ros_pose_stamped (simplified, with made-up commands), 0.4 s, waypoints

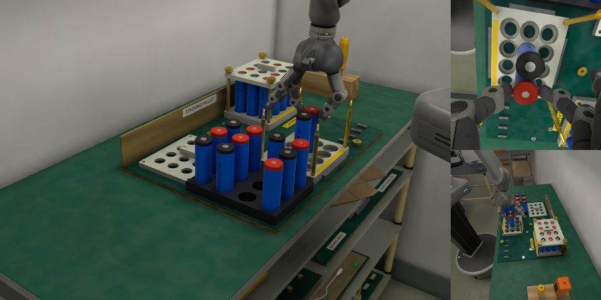R 514 74 144, 3 1 -100, 87 50 3, 36, tips 0 -31 175, 30 98 175, 0 28 178, -30 99 175. Base. Camera -393 843 623, 77 -45 -45, -50 -87 2
pose: {position: {x: 0.5139, y: 0.0738, z: 0.1440}, orientation: {x: 0.501, y: 0.865, z: 0.014, w: 0.009}}
gripper: {position: 0.0360}
thumb: {thumb_x: 0.0000, thumb_y: -0.0313, thumb_z: 0.1753}
index: {index_x: 0.0303, index_y: 0.0984, index_z: 0.1752}
middle: {middle_x: 0.0000, middle_y: 0.0280, middle_z: 0.1779}
ring: {ring_x: -0.0303, ring_y: 0.0986, ring_z: 0.1752}
base: {forward: 0.0000, left: 0.0000, turn_left: 0.000}

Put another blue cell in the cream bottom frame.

pose: {position: {x: 0.5110, y: 0.0905, z: 0.1714}, orientation: {x: 0.528, y: 0.849, z: 0.013, w: 0.009}}
gripper: {position: 0.0425}
thumb: {thumb_x: 0.0000, thumb_y: -0.0342, thumb_z: 0.1752}
index: {index_x: 0.0303, index_y: 0.1114, index_z: 0.1672}
middle: {middle_x: 0.0000, middle_y: 0.0322, middle_z: 0.1777}
ring: {ring_x: -0.0303, ring_y: 0.1116, ring_z: 0.1672}
base: {forward: -0.0002, left: 0.0000, turn_left: 0.000}
